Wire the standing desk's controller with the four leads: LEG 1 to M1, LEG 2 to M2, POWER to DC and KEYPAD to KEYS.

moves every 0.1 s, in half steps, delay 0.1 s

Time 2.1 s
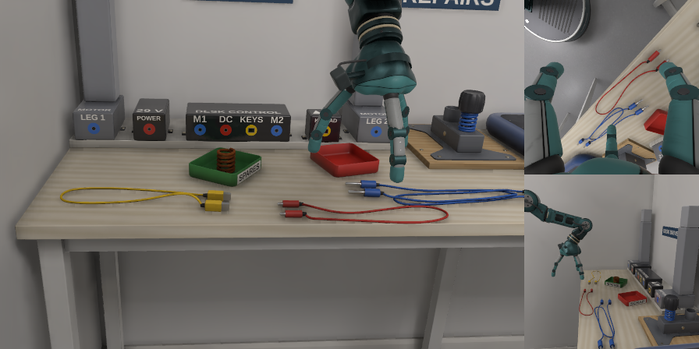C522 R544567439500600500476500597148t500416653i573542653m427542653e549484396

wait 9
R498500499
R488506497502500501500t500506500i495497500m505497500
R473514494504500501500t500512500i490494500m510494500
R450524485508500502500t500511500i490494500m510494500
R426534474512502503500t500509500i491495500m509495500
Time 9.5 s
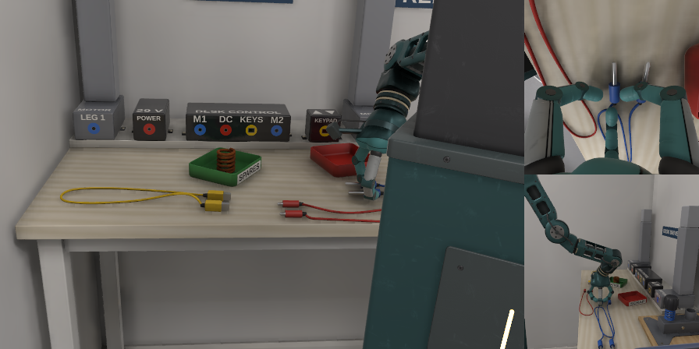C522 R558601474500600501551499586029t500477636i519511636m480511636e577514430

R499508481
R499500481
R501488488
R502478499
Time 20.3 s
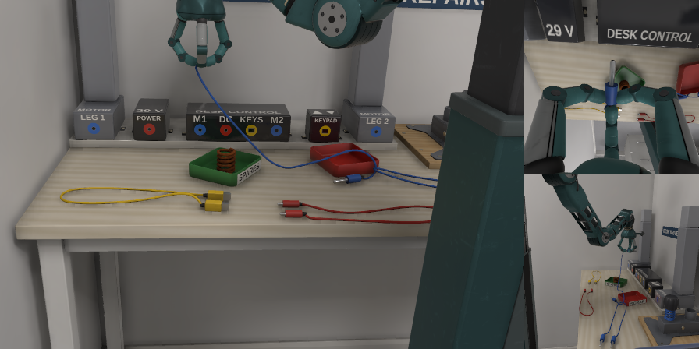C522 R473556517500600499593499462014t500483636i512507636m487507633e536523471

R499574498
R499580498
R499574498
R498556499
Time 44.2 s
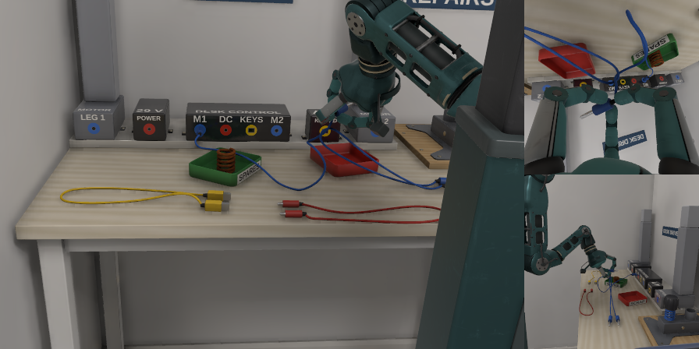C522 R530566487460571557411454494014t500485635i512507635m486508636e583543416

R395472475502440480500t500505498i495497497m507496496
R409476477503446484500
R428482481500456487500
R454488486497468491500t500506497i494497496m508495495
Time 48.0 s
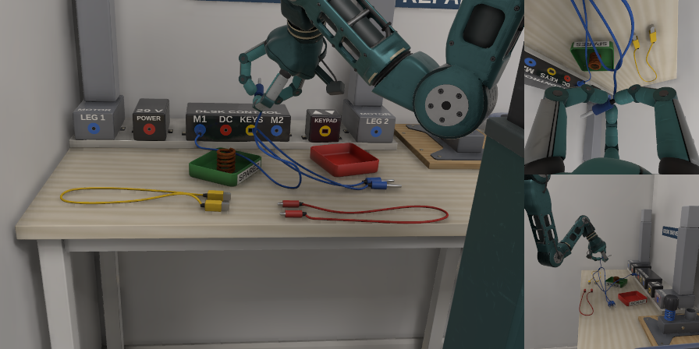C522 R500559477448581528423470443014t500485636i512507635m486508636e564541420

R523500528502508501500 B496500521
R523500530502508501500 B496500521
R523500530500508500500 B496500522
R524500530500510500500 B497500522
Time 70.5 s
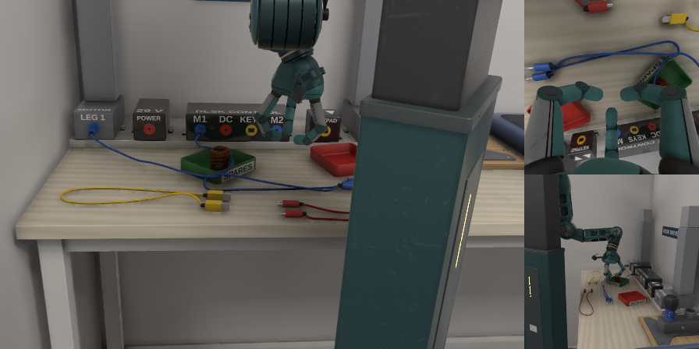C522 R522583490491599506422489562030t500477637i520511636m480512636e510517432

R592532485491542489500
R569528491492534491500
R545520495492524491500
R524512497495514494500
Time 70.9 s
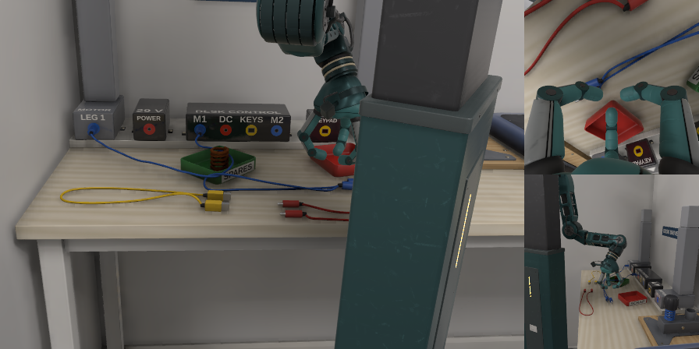C522 R540590486498600501444498583030t500477637i520511636m480512636e513517440

R508504500499506498500
R502500501
hold
hold
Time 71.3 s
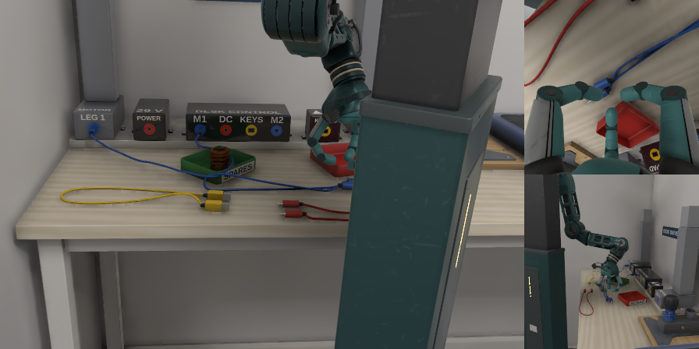C522 R543591486499600500448500585030t500477637i520511636m480512636e514516441

Rt500505500i496498500m504498500
hold
Ri496497500m504498500
Rt500504500i496497500m504497500
Rt500504500i496498500m504498500
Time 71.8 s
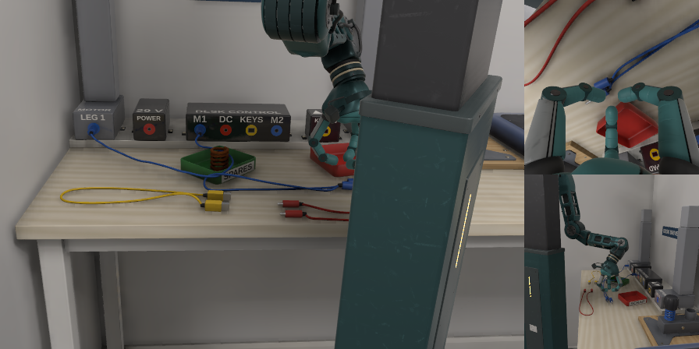C522 R543591486500600500448500585021t500482637i516509637m483510636e514516440

Rt500504497i494496496m506496496
Rt500501500i499499500m501499500
Rt500504498i495497497m505497497
R499506498503502497500t500508495i489494493m511494493
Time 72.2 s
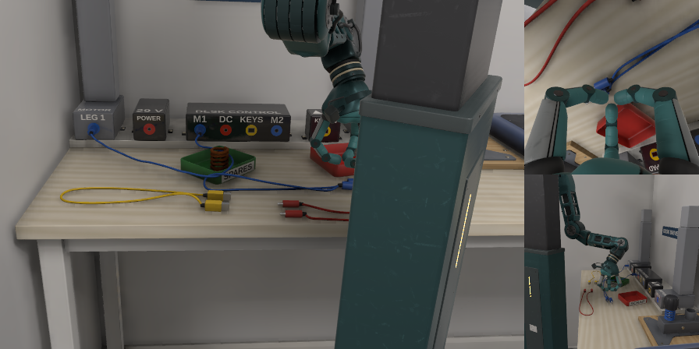C522 R543591486500600500448500585011t500486636i511506635m488507635e514516440

R497518491514506489500t500499500i501501501m499500501
R496530486520506487500t500496502
R496536486518506489500
R497536491512504493500
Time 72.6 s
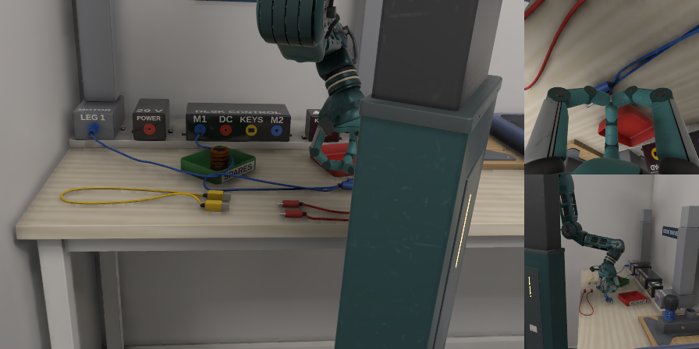C522 R542595485507599510450495587009t500486635i510506635m489506635e511517433

R499528496t500500501
R500518500501500498500
Rm500500501
R500508494
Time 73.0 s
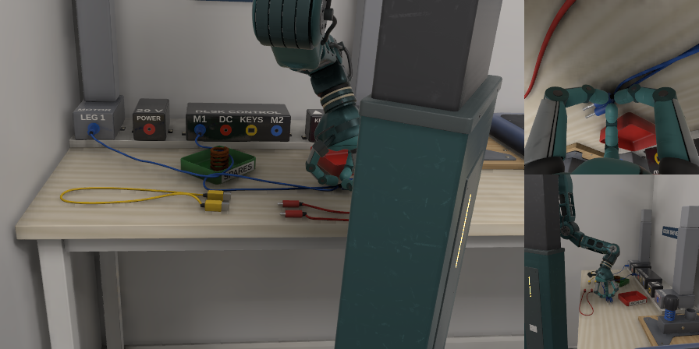C522 R542600484510599513451493587012t500486635i512507636m487507635e511517433

R499508481t500501500i498499499m501499500
R498508470t500502499i496498498m503498499
R499506462499500502500t500500501i501500501m499500503
R499504462t500499501i502501501
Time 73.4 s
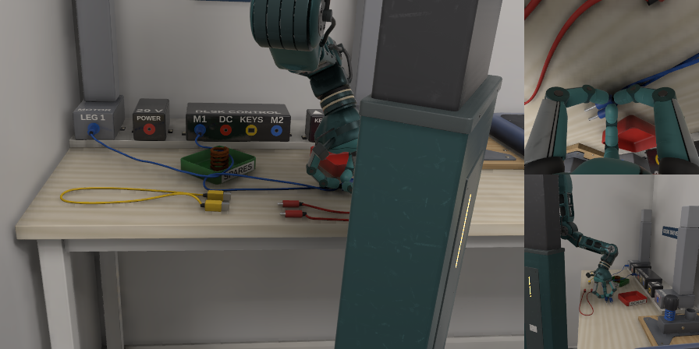C522 R542600480510599514451493587008t500487635i510506635m490506632e509518427

R497504468m496502506
Rm496503506
Rm495503506
hold
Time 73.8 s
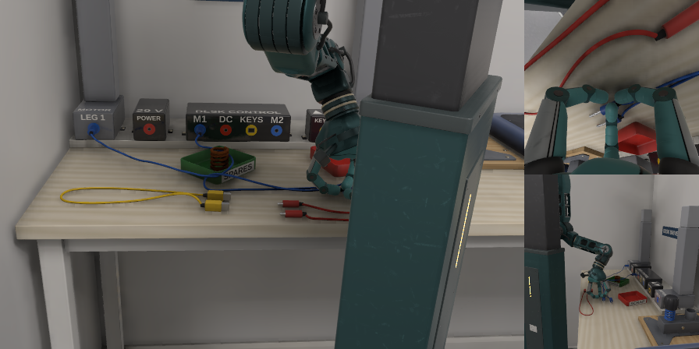C522 R542601474509599514451492587012t500485637i512507636m488507636e508518424

hold
hold
R500500500500500500500
hold
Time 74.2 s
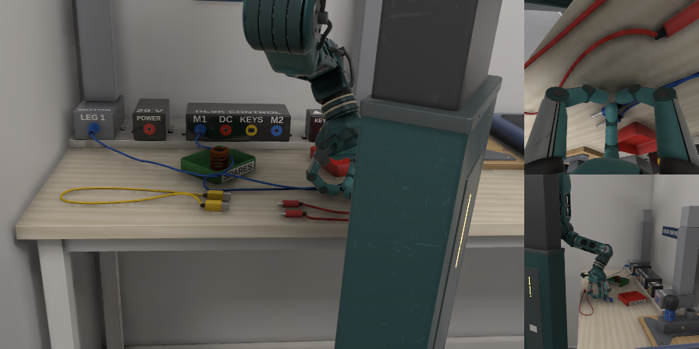C522 R542600475510599514451492587012t500486637i512507636m488507637e508518424

hold
Rm498501501
hold
Rm498501500
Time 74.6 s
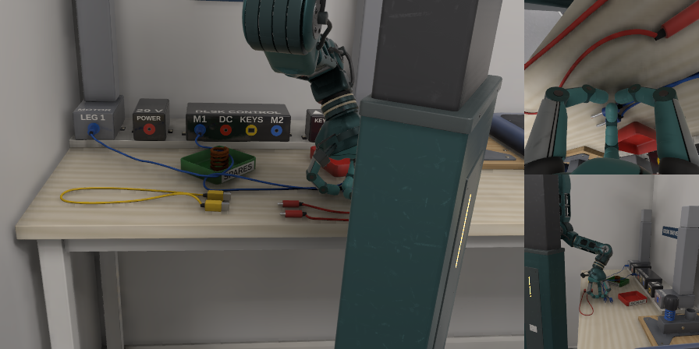C522 R542600475510598514451492587013t500485636i512507636m487508638e508518424

hold
Rm499501500
hold
hold
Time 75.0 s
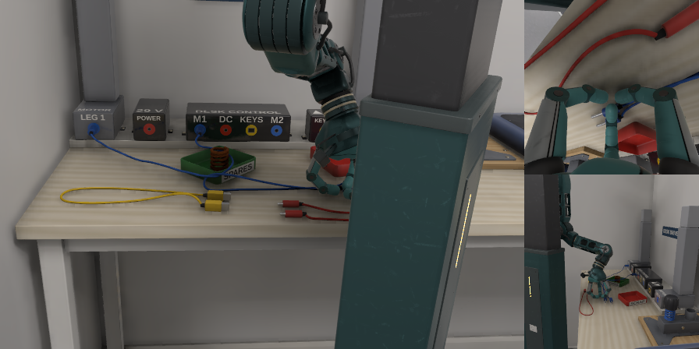C522 R542600475510598514451492587014t500485637i512507636m486508637e508518424

R501490502t500497500i503502500m497502500
R504480507497500503500t500492500i507504500m492505500
R511480518488498507500i507504500m494504499
R516484530482498511500m497502499
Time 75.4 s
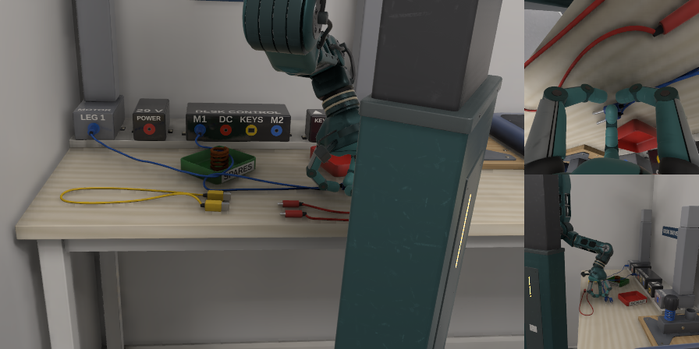C522 R542598476508599512451493587023t500480637i516509636m482511637e509518427

R516488530481498513500
R512492522485498510500
R507494512
R501498502498500501500
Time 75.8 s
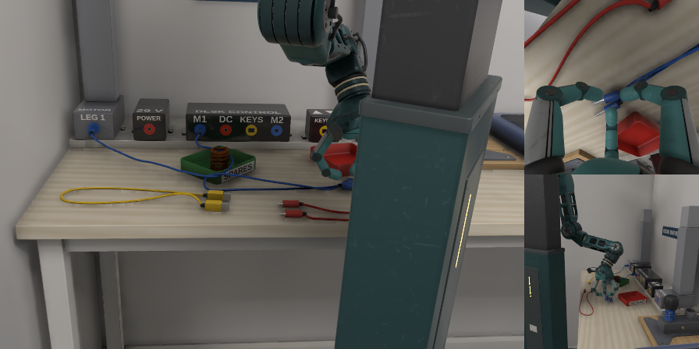C522 R545595481500600500450500587029t500477637i520511636m480512636e513517438

hold
hold
R496502501500488500500
R491504502500474500500
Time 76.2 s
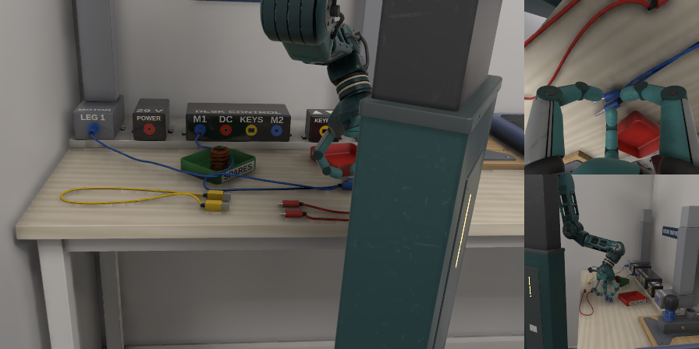C522 R545595481500600500449500586029t500477637i520511636m480512636e513517438

R488506499500468500500
R486506498502464501500
R488506499502464499500
R488506499501466498500
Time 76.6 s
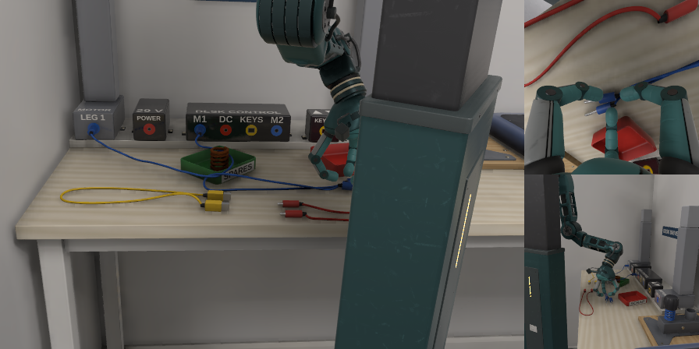C522 R542597481500600500429500571029t500477637i520511636m480512636e511517433

R489510501500474500500
R491514502500482500500
R496518499
R498518499
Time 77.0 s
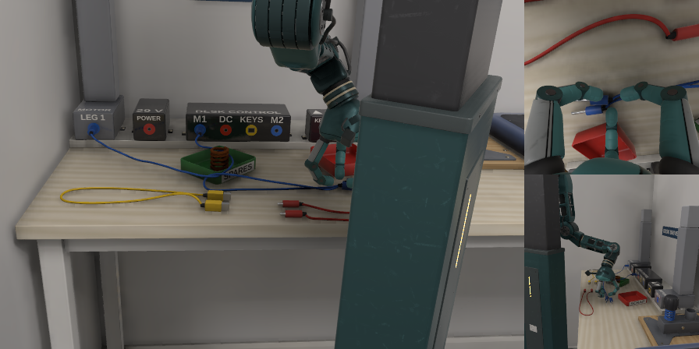C522 R540599481500600500418500557029t500477637i520511636m480512636e510518432

R500512500502500501500
R501504498
R499502489500498500500
R499502483
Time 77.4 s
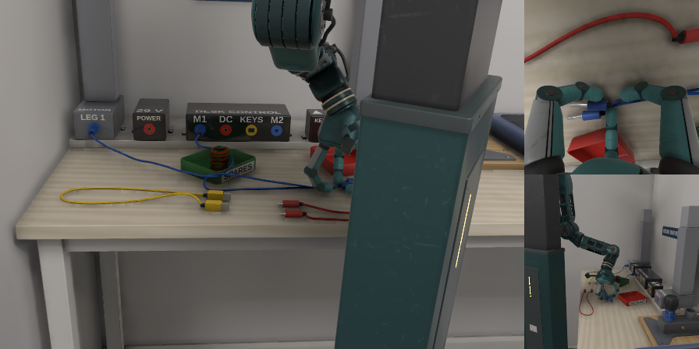C522 R540601481500600501418500557029t500477637i520511636m480512636e510518431

R499502481500496500500
R500502479500496500500
R500502477500494500500
R502502478500492500500
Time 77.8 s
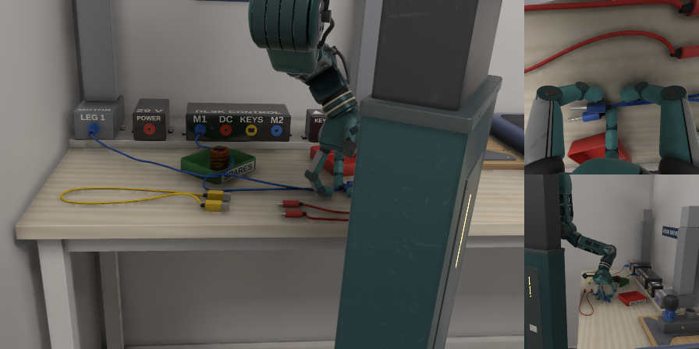C522 R540602476500600500416500554029t500477637i520511636m480512636e509518427

R505502476500490500500
R506500481500490500500
R507492492500494500500
R509482505500496500500m501500501
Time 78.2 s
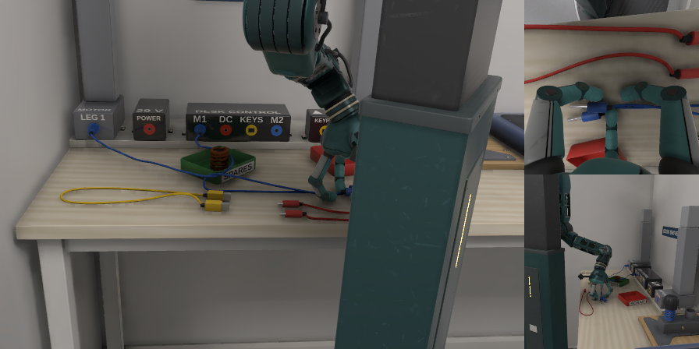C522 R541602472500600500412500548029t500477637i520511636m480512636e508518422

R513476519500494500500
R519476528500492500500
R519480528500492500500
R516484523500494500500m500500499
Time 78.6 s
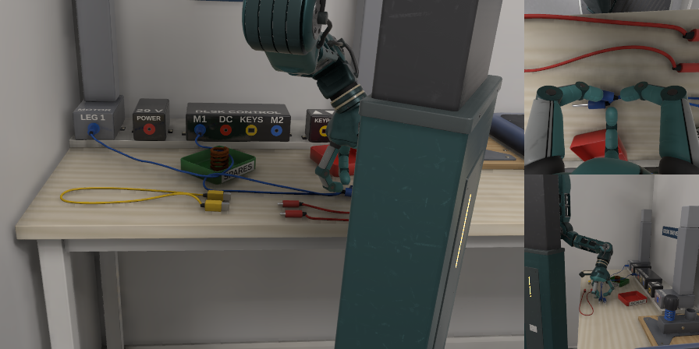C522 R545597476500600501410500544029t500477637i520511636m480511637e508518425

R509490513
hold
hold
hold
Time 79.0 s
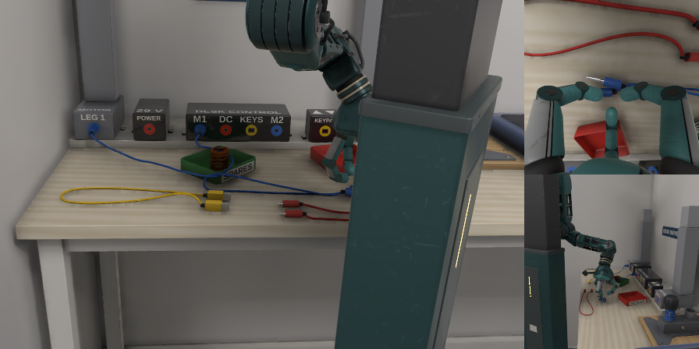C522 R546595479500600501409500542029t500477637i520511636m481511636e509518426

R502500499502490507500
R503500497504482516500
R504500495504478520500
R504500495506476523500
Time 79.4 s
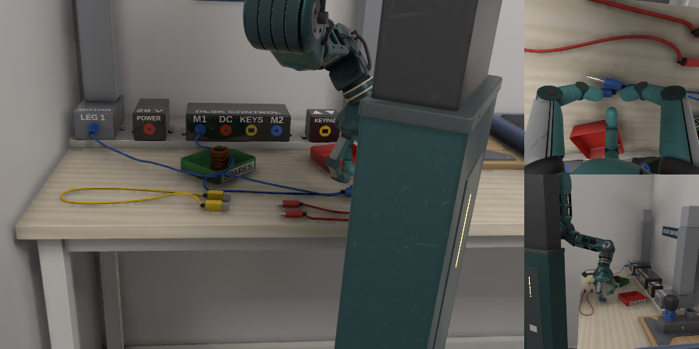C522 R546595478490599502406489532029t500477637i520511636m481511636e508518425

R504500495508476523500
R503502497510476522500
R503502497510476522500
R503502497509478519500
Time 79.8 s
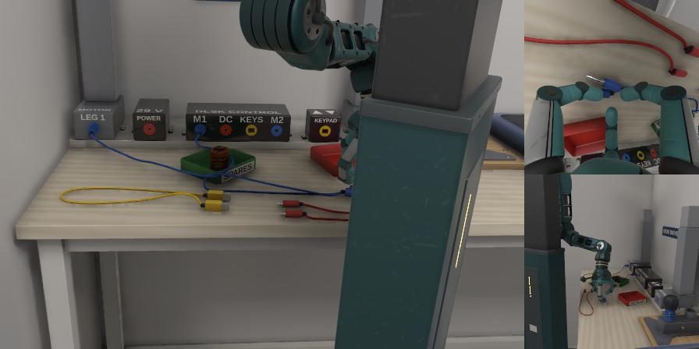C522 R546595477472596505405471513029t500477637i520511636m481511636e508518425

R503508497507486512500
R502512499505492506500
R500516500
R498516499
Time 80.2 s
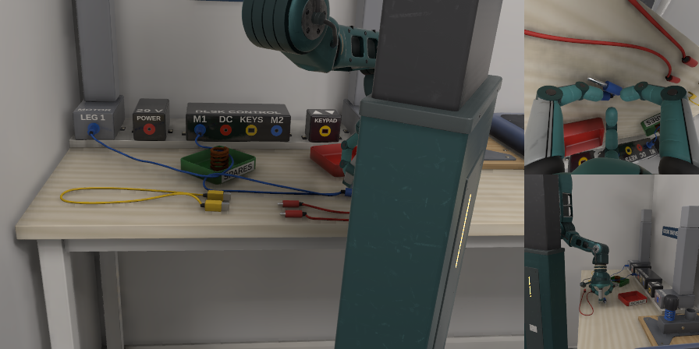C522 R547598477465594506406465504029t500477637i520511636m481511636e509518427

R498510499500500500500
hold
R499500504
R495502509
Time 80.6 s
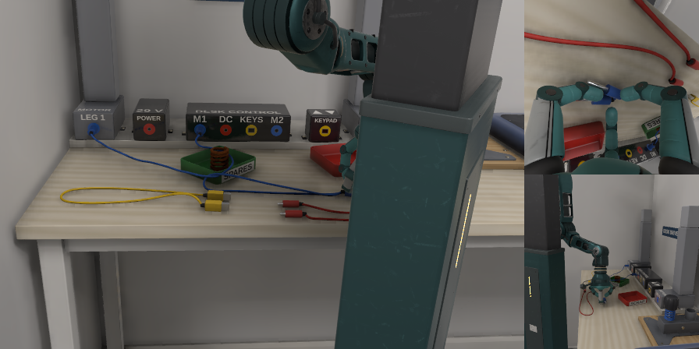C522 R546599477465594506406465504029t500477637i520511636m481511636e509518427

R494502513
R494500513
R493500510
R494500507
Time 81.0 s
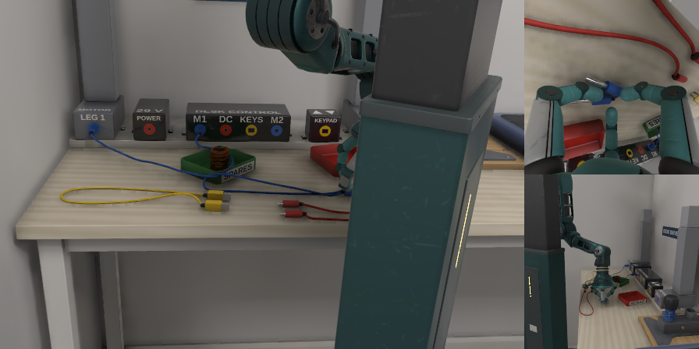C522 R545599480465594506406465504029t500477637i520511636m481511636e510518428

hold
R498498501
R490498497501500498500
R486498492
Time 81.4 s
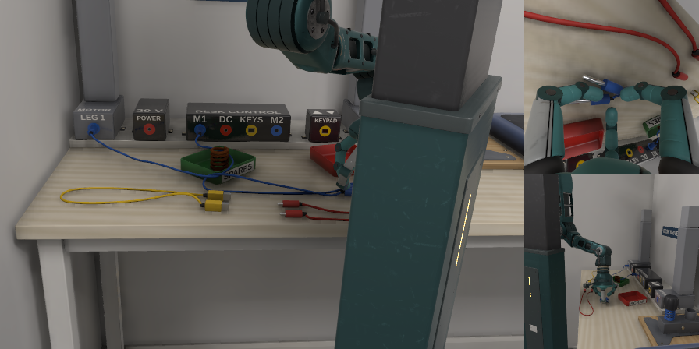C522 R544599480466594506406466504029t500477637i520511636m481511636e509518427

R488502490499500496500
R493504489499500496500
R495504488499500496500
R494502484499500496500
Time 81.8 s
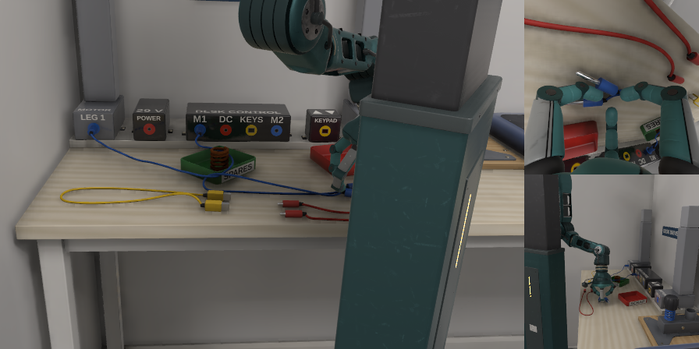C522 R542600478469595506405469504029t500477637i520511636m481511636e507518424

R496502480499500496500
R496502480499500496500
R493502481
R494500484
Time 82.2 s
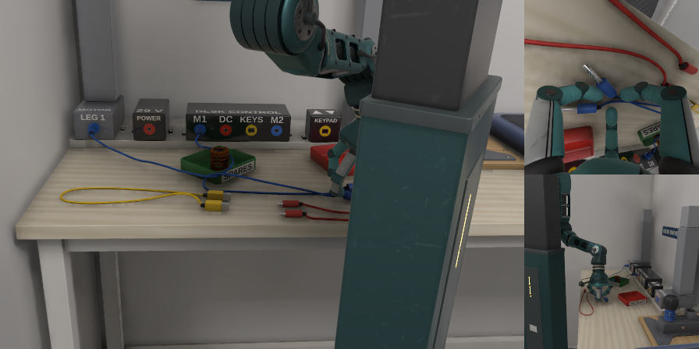C522 R541600473471596505404471505029t500477637i520511636m481511636e505517420

R499498489
R501494496
R500486500
R500478500498502499500
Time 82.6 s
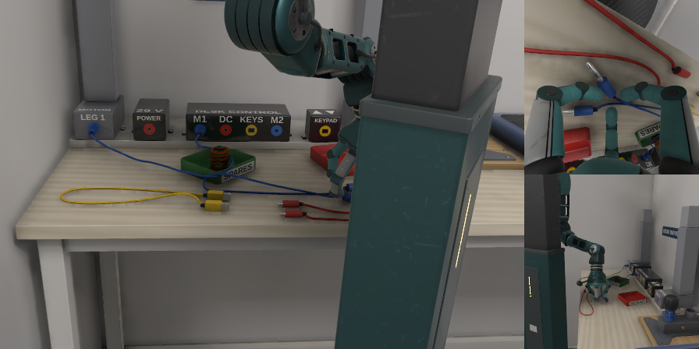C522 R541598472472596505404471505029t500477637i520511636m481511636e504517419

R502482499497512497500
R502490499493522496500
R502496499491530495500
R504498499490532493500
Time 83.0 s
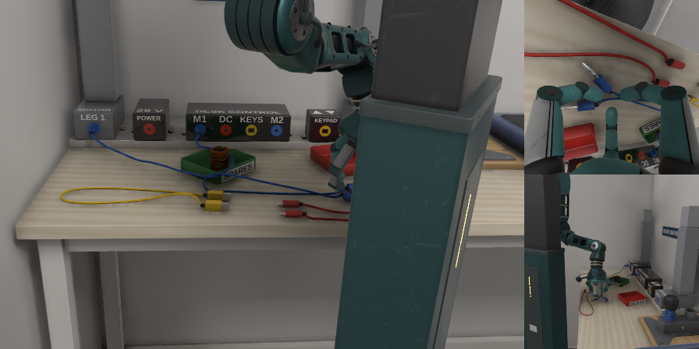C522 R541596472475597505405475520029t500477637i520511636m481511636e504517419

R503498497490534493500
R503498497490534493500
R503498497492534493500
R502498499492534493500
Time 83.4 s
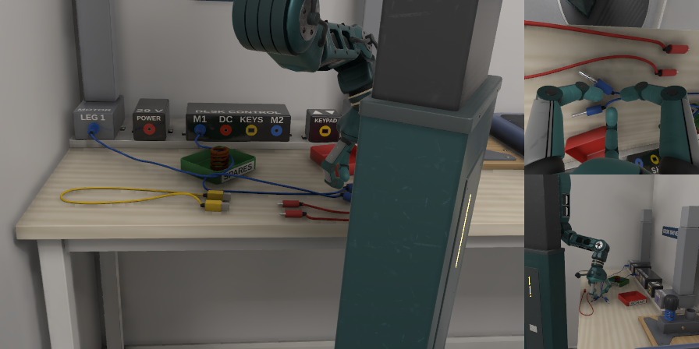C522 R542595471482598504413482546029t500477637i520511636m481511636e506518422

R503498497492534493500
R503500497493534494500
R503500497493534494500
R503498497493534494500
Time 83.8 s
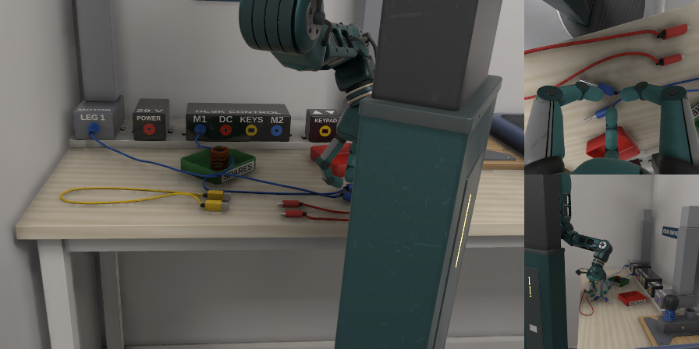C522 R543595470488599502427489568029t500477637i520511636m481511636e508518425

R502498499494534492500
R502498499494534492500
R501498496496534493500
R501498496496534493500
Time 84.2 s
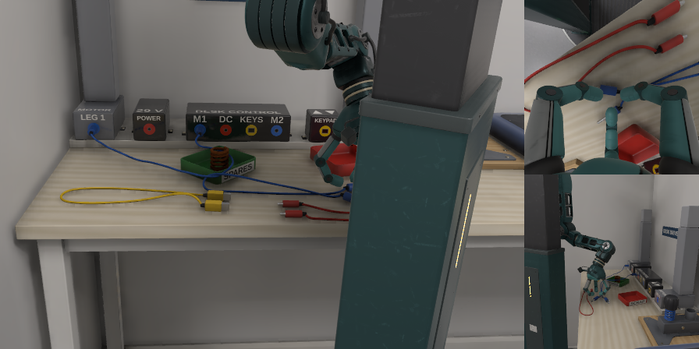C522 R544595470494600501447496585029t500477637i520511636m481511636e509518427

R503500497497530495500
R502500499497526495500
R502498499497524495500
R502498499499520496500
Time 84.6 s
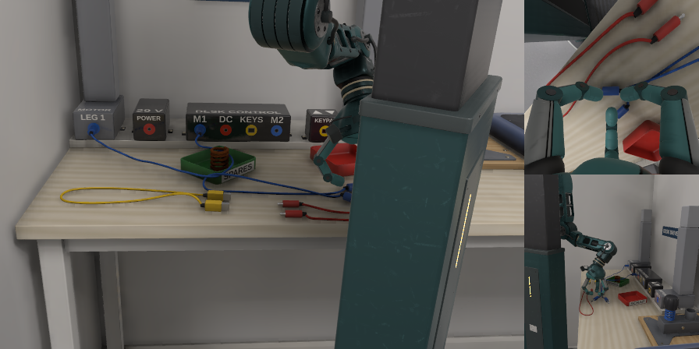C522 R545594469499600500466500594029t500477637i520511636m481511636e511518430

R501500498501512498500
hold
hold
R497504503504512499500
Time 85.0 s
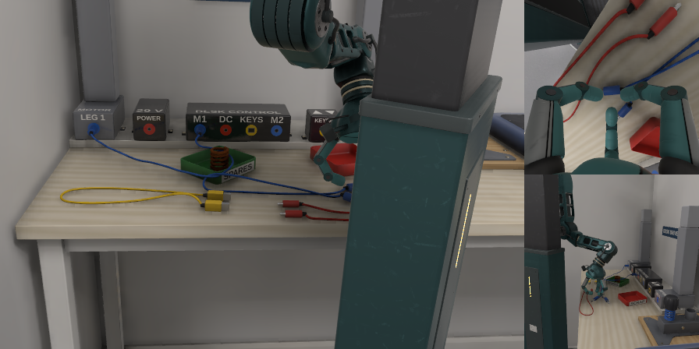C522 R545594469500600500471500596029t500477637i520511636m481511636e511518430

R494508507507526498500
R489512507504542501500
R489516509499552502500
R491524510495542503500
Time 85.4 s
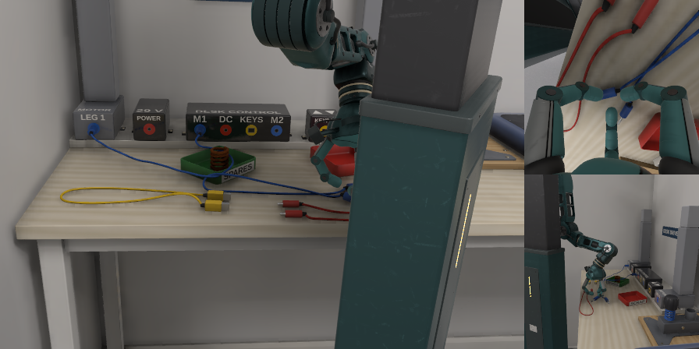C522 R543597471501600502500498600029t500477637i520511636m481511636e512517432

R494528507495524503500
R499524504
R499518502t500503500i498499500m502499500
R498510499500500500500t500505500i496498500m504498500
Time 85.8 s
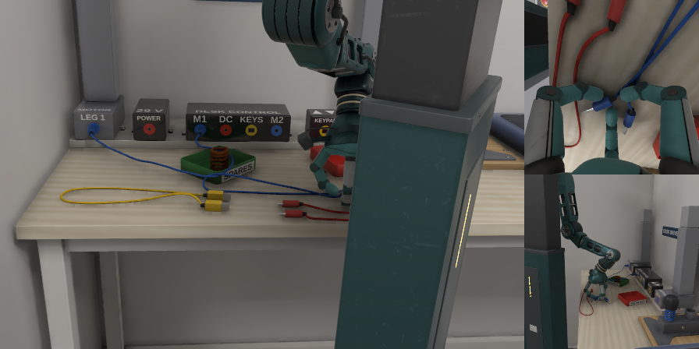C522 R542602472500600500511500599028t500478636i519511636m481511636e515517437

hold
Rt500504500i501501501m504498500
Rt500499500i501500501m501500500
Rt500501498i497498499m503498498
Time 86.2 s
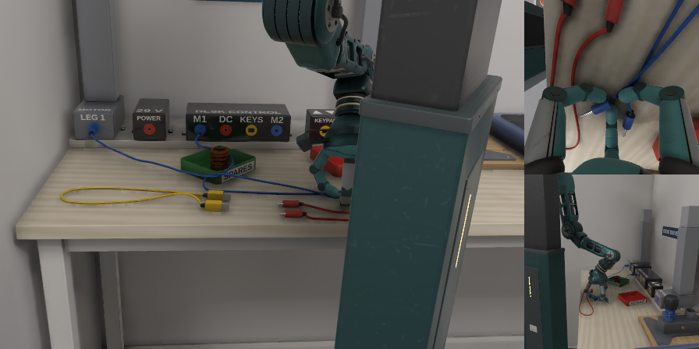C522 R542602472500600500512500599021t500483637i518510635m484509636e515517437

Rt500504496i493496497m507496495
Rt500508495i489494495m510494493
hold
Rt500506497
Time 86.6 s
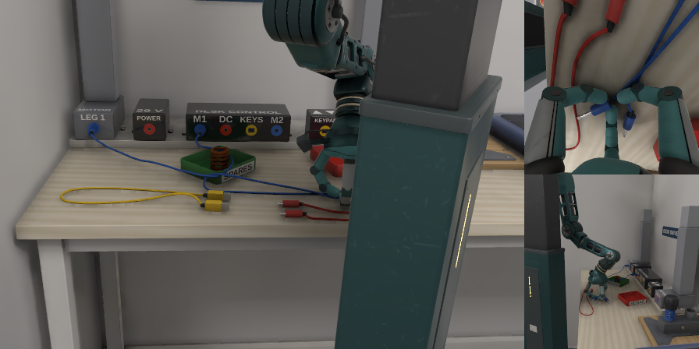C522 R542603472500600500511500599016t500484634i514508634m487508634e515517437

Rm508495495
Rt500506497i493496496
hold
hold
